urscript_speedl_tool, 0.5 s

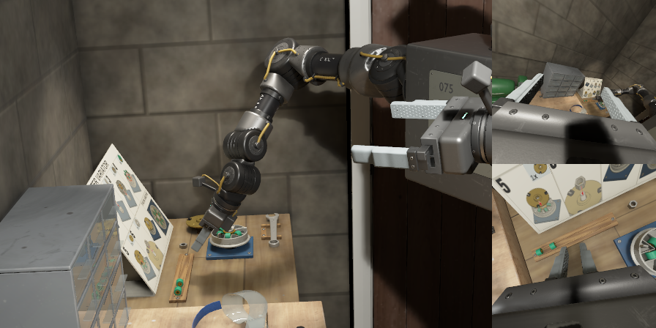R -159 770 1765, -54 83 14, 24 0 97, 23. L 154 269 933, -83 7 56, 53 -22 82, 110. Base. Camera 865, -2 31 95, 100 6 0

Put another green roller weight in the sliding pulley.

speedl(in_tool([0.002, -0.095, 0.094, 0.21, 0.00, -0.31]), a=5) # right
rq_move(203) # right
speedl(in_tool([0.000, 0.000, 0.000, 0.00, 0.00, 0.00]), a=5) # left
rq_move(0) # left
set_base([0.000, 0.000, 0.000])
